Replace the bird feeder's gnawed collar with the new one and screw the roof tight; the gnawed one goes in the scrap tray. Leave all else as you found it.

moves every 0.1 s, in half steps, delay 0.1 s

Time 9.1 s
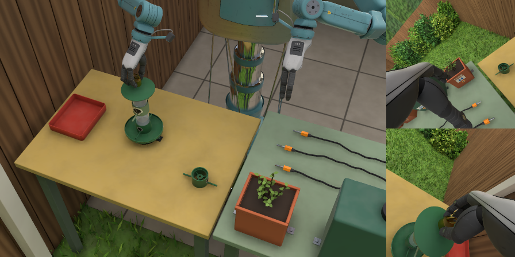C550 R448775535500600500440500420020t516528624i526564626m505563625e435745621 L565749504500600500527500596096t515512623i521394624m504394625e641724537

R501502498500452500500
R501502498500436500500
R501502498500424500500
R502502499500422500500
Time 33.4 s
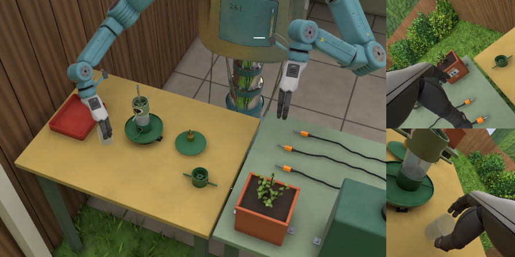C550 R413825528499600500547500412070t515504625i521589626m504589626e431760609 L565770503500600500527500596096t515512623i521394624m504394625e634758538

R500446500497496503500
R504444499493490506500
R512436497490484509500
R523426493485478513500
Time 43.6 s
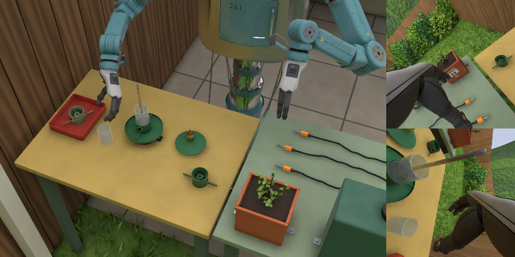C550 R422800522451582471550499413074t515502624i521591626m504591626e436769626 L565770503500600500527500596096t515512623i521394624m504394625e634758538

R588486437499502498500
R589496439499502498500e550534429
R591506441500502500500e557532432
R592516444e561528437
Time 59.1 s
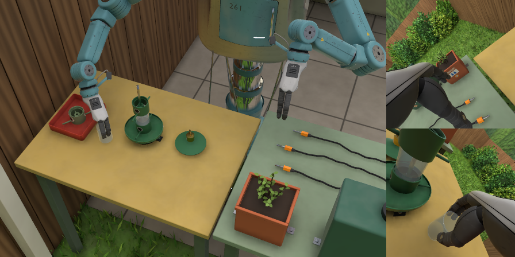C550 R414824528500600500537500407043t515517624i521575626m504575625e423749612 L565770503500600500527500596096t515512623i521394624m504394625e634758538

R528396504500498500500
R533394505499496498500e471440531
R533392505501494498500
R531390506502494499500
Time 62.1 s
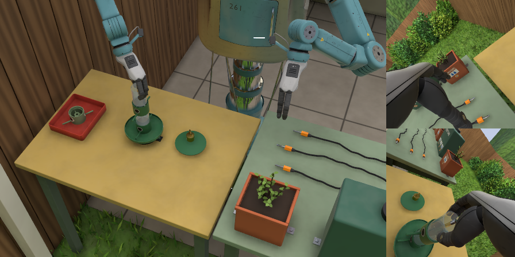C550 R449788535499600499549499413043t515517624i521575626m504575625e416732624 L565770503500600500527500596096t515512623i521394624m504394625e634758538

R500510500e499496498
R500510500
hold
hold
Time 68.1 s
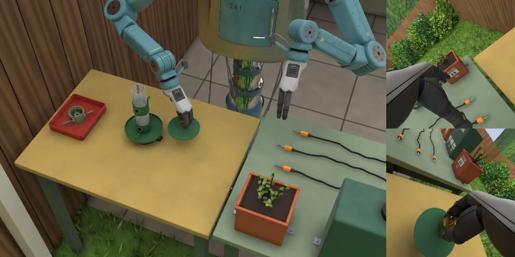C550 R485810523500600500550500414022t514525624i522563626m504562625e430756601 L565770503500600500527500596096t515512623i521394624m504394625e634758538

R464396506500492500500e463438509
R463398509500492500500
R459398510502494499500
R455402511502494499500
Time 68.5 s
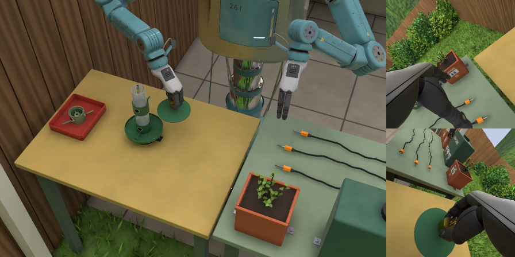C550 R476785525500600500555500417022t515526624i521563626m503562625e421741604 L565770503500600500527500596096t515512623i521394624m504394625e634758538

R449404512
R440412517500498500500
R431422522
R418446528
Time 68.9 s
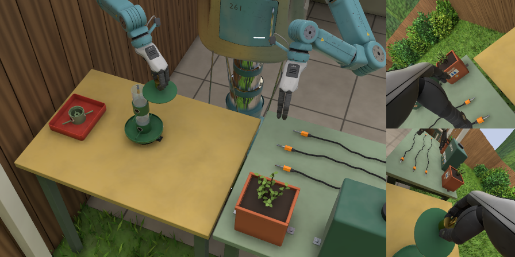C550 R464767529500600499557499418022t515526624i521563626m503562625e417731611 L565770503500600500527500596096t515512623i521394624m504394625e634758538

R413470531
R427498529
R450518521
R474536510
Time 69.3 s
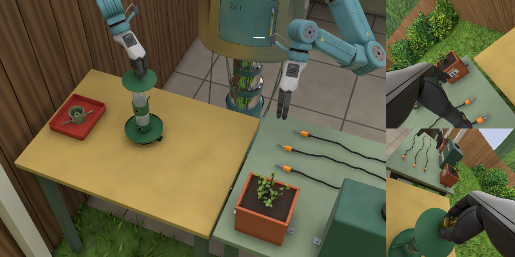C550 R450764534501600499557499418022t515526624i521563626m503562625e415727620 L565770504500600500527500596096t515512623i521394624m504394625e634758538

R492540502
R500526500
hold
R500500500
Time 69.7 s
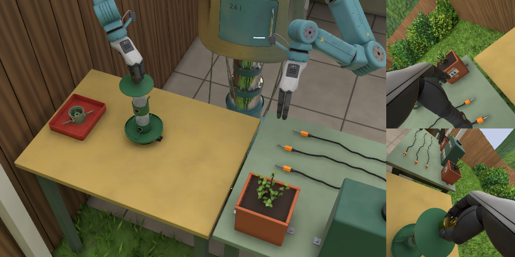C550 R448770535500600500557500418022t515526624i521563626m503562625e415727622 L565770503500600500527500596096t515512623i521394624m504394625e634758538

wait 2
R502500499
R502502499501500498500
R504506499501500496500
R501508498
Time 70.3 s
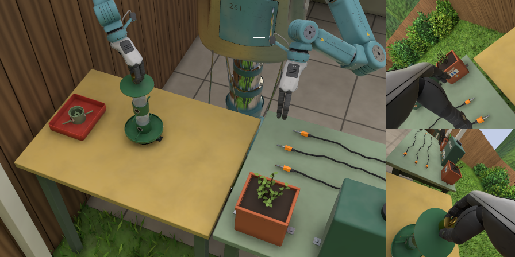C550 R448771535502600500557499418022t515526624i521563626m503562625e415728622 L565770503500600500527500596096t515512623i521394624m504394625e634758538

R501508498499500498500
R500508500
R501510502
R500510500
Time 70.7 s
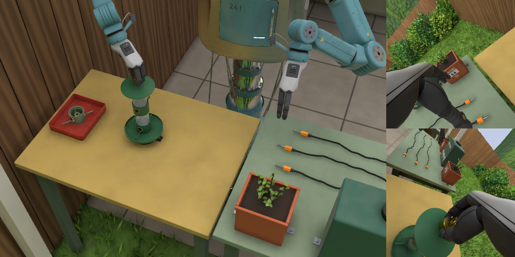C550 R448773535503600500557498418022t515526624i521563626m503562625e415728622 L565770503500600500527500596096t515512623i521394624m504394625e634758538

R500506500500510500500
R500502500500530500500
R500500500502550499500
R501502502502564499500
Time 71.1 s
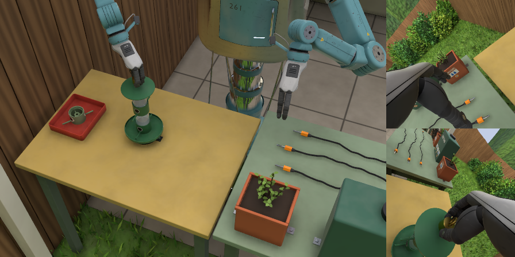C550 R448774535503600500544499410022t515526624i521563626m503562625e415728624 L565770503500600500527500596096t515512623i521394624m504394625e634758538

R501500502502554499500
R501500502502528499500
hold
hold
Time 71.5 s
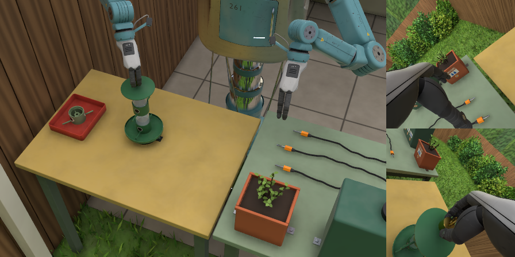C550 R448774534503600500516499401022t514526624i521563626m503562625e415727625 L565770503500600500527500596096t515512623i521394624m504394625e634758538

R502502501t502520494i500485495m501494497
Rt501507499i500495499m500498500
R501504502t500499500i500501500m500501500
R501504502499500498500t500499500i499501500m500501500
R500504506491500498500t500499500i499502500m500502500
R498504509483500499500t500498500i500502500m500502500
R499506511479500500500t501495500i500507500m500507500
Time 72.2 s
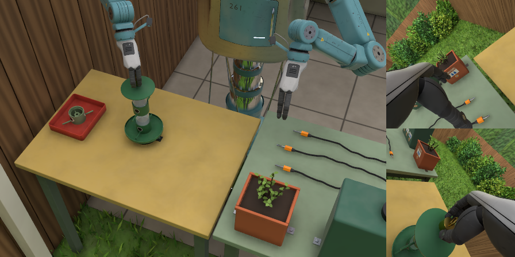C550 R448774535503600495516495401027t514524625i520566626m503565626e414725629 L565770503500600500527500596096t515512623i521394624m504394625e634758538

R499508513477500498500t501491500i500512499m501513500
R499510513477500498500t501488500i500518498m501519499
R499510511479500498500t500489500m501516499
R499508504487500499500t500494500i500507500m500508500
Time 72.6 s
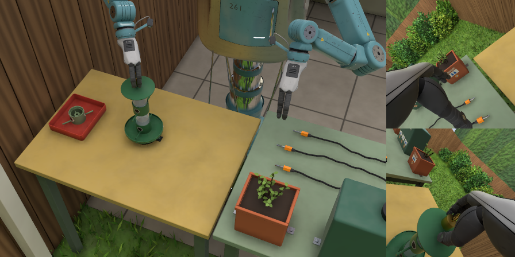C550 R448776537504598479515479404052t515514625i521581625m504581625e415720637 L565770504500600500527500596096t515512623i521394624m504394625e634758538

Rm500501500
Ri500499501
hold
Rt501500500
R512502499
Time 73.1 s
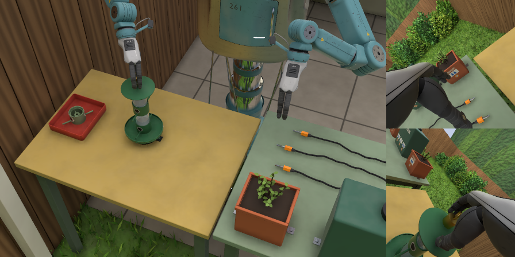C550 R448776537504597475515475404060t515509625i521585626m504585625e415720637 L565770503500600500527500596096t515512623i521394624m504394625e634758538

R534504494
R552506477
R558506448t502502500
R536506421
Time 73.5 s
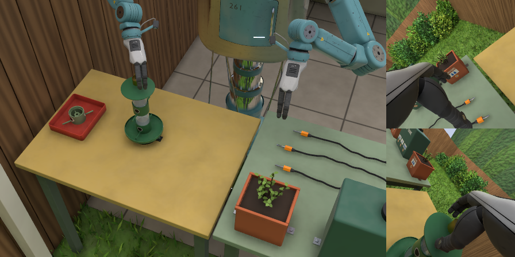C550 R456776534504597476515476404065t515504624i521585626m504585625e415728630 L565770504500600500527500596096t515512623i521394624m504394625e634758538

R498506407t499507500
R457506421t495507500
R423506449t493503500
R410504492t494499500
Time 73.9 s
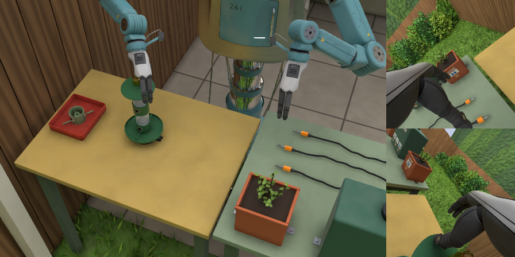C550 R456776519504597476515476404057t519513624i521585626m504585625e417735619 L565770503500600500526500596096t515512623i521394624m504394625e634758538

R416504534t494497500
R442506567498500501500t496493500
R479508587t499491500
R524508583t501490500
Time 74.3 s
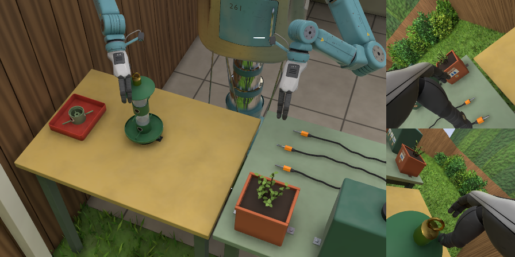C550 R440776526504597475515474405053t510516624i521585626m504585625e415725632 L565770503500600500527500596096t515512623i521394624m504394625e634758538

R566508562t504490501
R586508523t506492501
R586508482t507495501
R563508444t506496500
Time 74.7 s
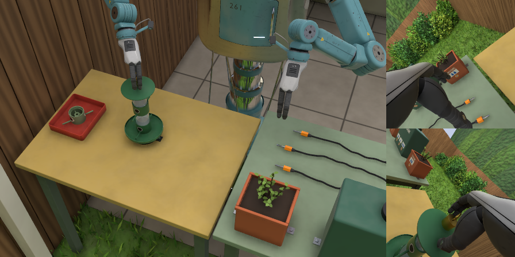C550 R450776536504597475516475404062t511508624i521585626m504584625e415722635 L565770504500600500527500596096t515512623i521394624m504394625e634758538

R528508417t506501500
R485506413t502504501
R446506426t497505501
R419506463t494503501
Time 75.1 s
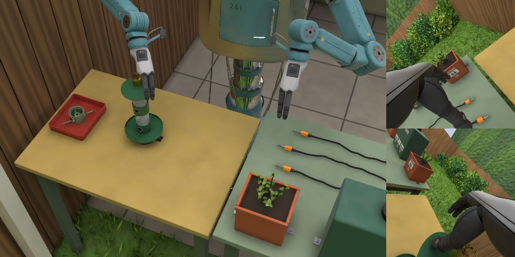C550 R457776520505597476515476404062t522507624i521585626m504584625e417735618 L565770503500600500526500596096t515512623i521394624m504394625e634758538

R408506506t493500500
R421506545t494497500
R451508576t494493499
R496508587t497491500
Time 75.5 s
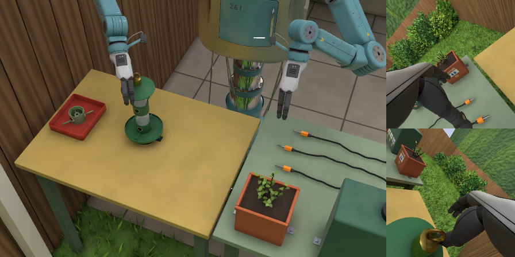C550 R440776522504597475515475405054t514515625i521585626m504585625e415727629 L565770503500600500527500596096t515512623i521394624m504394625e634758538

R540508580t500491500
R571508550t502493500
R587508513t503494500
R579506469t504496500
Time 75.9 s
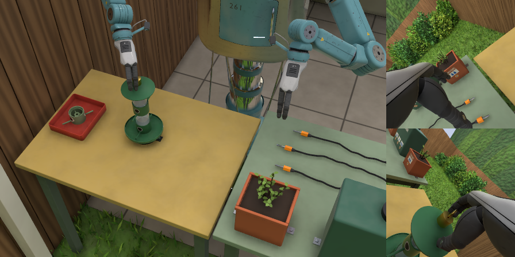C550 R449777536504597475515475404062t511507624i521585626m504584625e415723635 L565770504500600500527500596096t515512623i521394624m504394625e634758538

R555506432t505500500
R515506415
R471506413t499507500
R434506438t495506500
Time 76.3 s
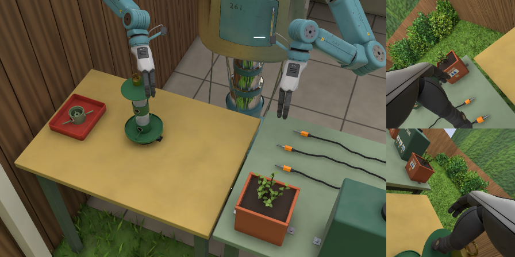C550 R459776523505597476515476404064t522505624i521585626m504584625e417736620 L566770503500600500526500596096t515512623i521394624m504394625e634758538

R412506475t493503500
R412504519t494500500
R429504556t495497501
R467506580t497494501
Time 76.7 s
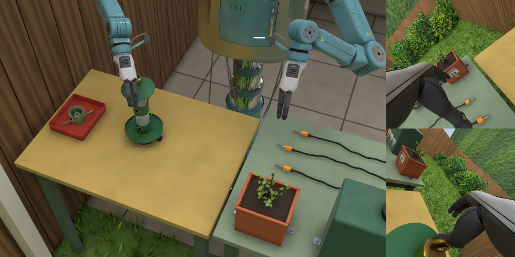C550 R442777520505597475515475404055t514515624i521585626m504584625e415730626 L565770503500600500527500596096t515512623i521394624m504394625e634758538

R509508589t499493501
R550508571t501492500
R580508540t503493500
R584508497t504494500
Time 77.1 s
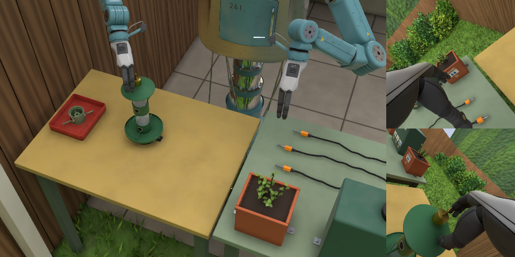C550 R446777535504597475515475405059t511510624i521585626m504584625e415722636 L565770504500600500527500596096t515512623i521394624m504394625e634758538

R574506454t504496500
R543506425t505500501
R501506410t503504501
R458506420t499506501
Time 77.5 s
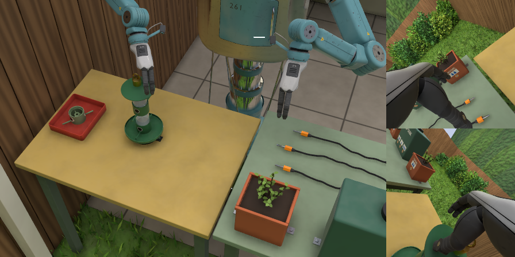C550 R459777526505597476515475404067t520503624i521585626m504584625e416735621 L565770504500600500527500596096t515512623i521394624m504394625e634758538

R424506447t494505500
R410506490t493502500
R416506532t494499499
R442506567t495496499
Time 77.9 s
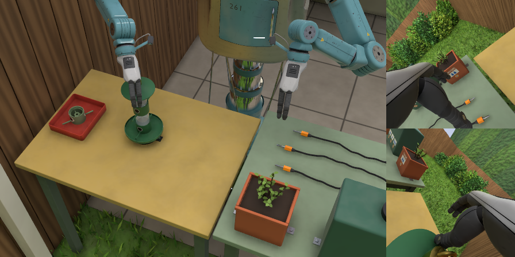C550 R445777518505597475515475404055t516514625i521585626m504584625e416732623 L565770503500600500527500596096t515512623i521394624m504394625e634758538

R479506587t498493500
R522508583t500492500
R562508563t502492500
R580508531t505493500
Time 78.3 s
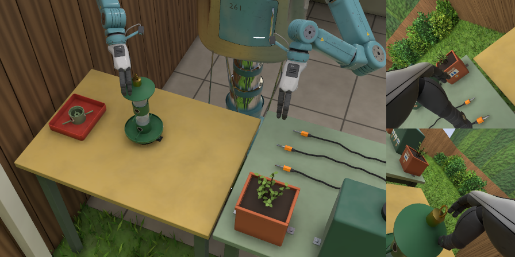C550 R443777534504597475515474405058t509511624i521585626m504584625e415721636 L565770504500600500527500596096t515512623i521394624m504394625e634758538

R579506498t507496501
R556504484t508499501
R528504488t508503501
Rt507505501
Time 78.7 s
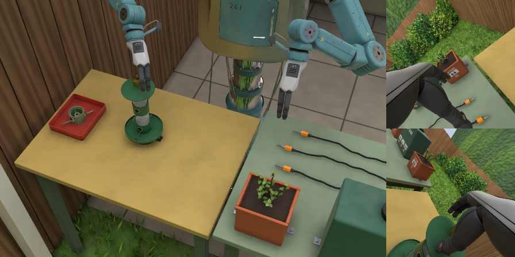C550 R456778534504597476516475404067t513502624i521585626m504584625e415727632 L565770504500600500527500596096t515512623i521394624m504394625e634758538

Rt506507501
Rt505508501
R499500498500500500500t501505500i500498499m500497500
R493494498504500501500t499506500i500496500m500495500
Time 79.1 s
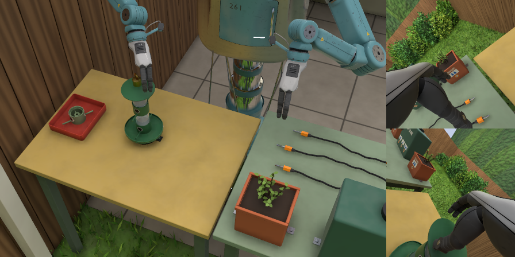C550 R457778535504597476515475404065t517505625i521584626m504584625e415727632 L565770504500600500527500596096t515512623i521394624m504394625e634758538

R486490496509500502500t497505500i500496500
R476488496517502501500t498505500i500495500m500495500
R470490498524502504500t499505500i500495500m500495500
R473492499524500504500t500504500i501495500m500495500
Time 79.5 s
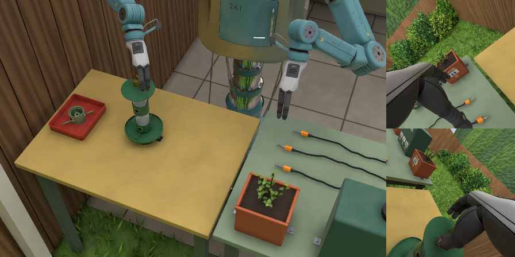C550 R453776534503599485515485402052t515511625i521579625m504578625e415727629 L565770504500600500527500596096t515512623i521394624m504394625e634758538

R477496500520498503500t500504500i501495500m500495500
R482500501515500502500t500504500i500495500m500495500
R490502501509500502500t500504500i500495500m500495500
R496500499504500501500t500505500i500495500m500495500
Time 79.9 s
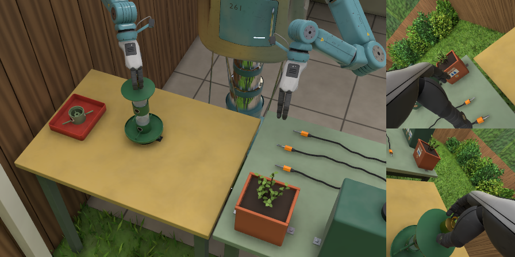C550 R448775535501600499516498401041t515516625i521573625m504572625e415728626 L565770503500600500527500596096t515512623i521394624m504394625e634758538

Rt500505500i500495500m500495500
Rt500505500i500495500m500495500
Rt500505500i500495500m500495500
Rt499505500i500495500m500495500
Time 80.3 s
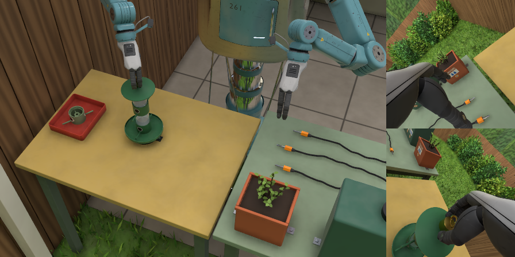C550 R448775535501600500516500401030t516522625i521567626m504566625e415728625 L565770503500600500527500596096t515512623i521394624m504394625e634758538

Rt499505500i500499500m501500500
Rt500505500m500501500
Rt501508498i500493498m500497499
Rt502522493i499483494m500490497
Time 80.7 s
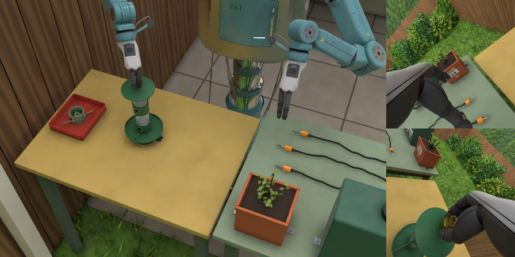C550 R448775535501600500516499401025t515526625i521566626m504566625e415728625 L565770503500600500527500596096t515512623i521394624m504394625e634758538

Rt504534486i498474490m501485494
Rt504537484i498473489m501486494
Ri499473489m501486494
hold
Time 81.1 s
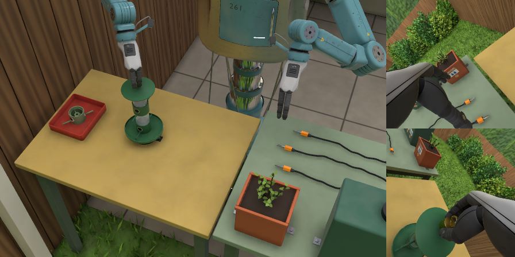C550 R448775535501600500516499401020t516528624i526562625m504563625e415728625 L565770503500600500527500596096t515512623i521394624m504394625e634758538

Rt504537483i494476489m500485493
Ri490481491m500484493
R500500500500508500500
R498500499500522500500t506533486i493482492m501485494
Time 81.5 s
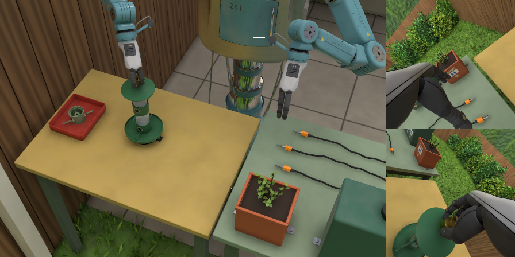C550 R449775535501600500514499401019t513528624i523560625m502564625e415728625 L565770504500600500527500596096t515512623i521394624m504394625e634758538

R493500498500536500500t509536484i496478490m502483493
R491500498500546500500t510537483
R491500498501542502500m503483492
R487500499501530502500
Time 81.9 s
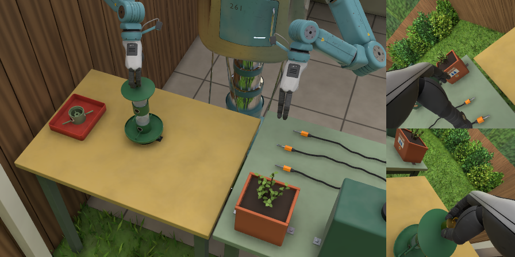C550 R450775535501600499488499401020t510528624i518561625m502565626e415731623 L566770503500600500526500596096t515512623i521394624m504394625e634758538

R488500501501520502500
R498500501500500500500
hold
Rt515538483
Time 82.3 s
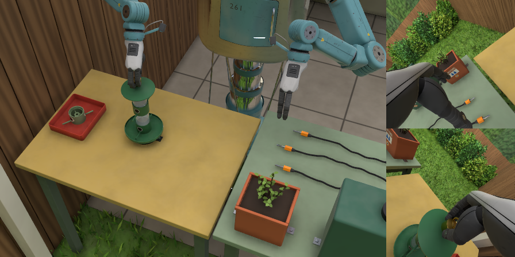C550 R450775534501600499485499401020t509528624i519561625m503565626e415731623 L565770503500600500527500596096t515512623i521394624m504394625e634758538

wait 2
Rt514537484i501478491m502483493
R496502501t507519495i501489497m501492497
Rt499500500i499500500m500499500
Rt500499500i499501500m500501500
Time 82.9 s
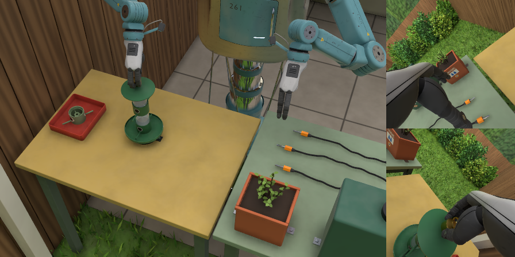C550 R450775535501600499485499401022t510527624i520561625m502566626e415731623 L565770504500600500527500596096t515512623i521394624m504394625e634758538

Rt500499500i499502500m500502500
Rt501499500i499502500m500502500
R499498502t500497500i499503500m500503500
R498478501t503492500i500509500m501508500
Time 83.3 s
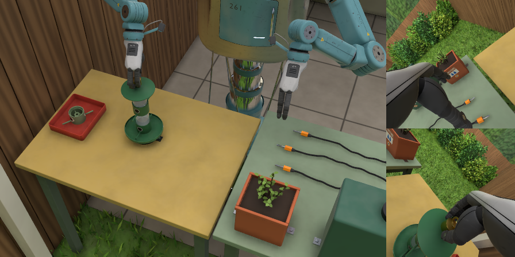C550 R449775535501600499484499401028t509524624i519565626m502568626e415731623 L565770503500600500527500596096t515512623i521394624m504394625e634758538

R498452501t504489500i501516499m501512499
R500436500t504486500i502520499m501515499
R501434502t503485500i502518500m501517500
R499446504500496500500t502487500i501512500
